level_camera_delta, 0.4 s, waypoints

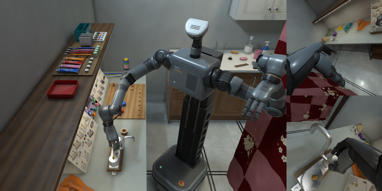R -174 1034 878, -1 100 0, 37 1 -93, 35, tips 17 21 123, 26 73 125, 6 73 125, -13 41 62. L 486 613 724, 0 100 0, 69 0 72, 96, tips 17 13 122, 29 -106 123, 6 -107 125, -18 -107 121. Base. Camera 1158, 0 60 80, 100 0 0

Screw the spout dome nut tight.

R500499500499423499489t500504500i499492500m500491500r500500505 L500500500
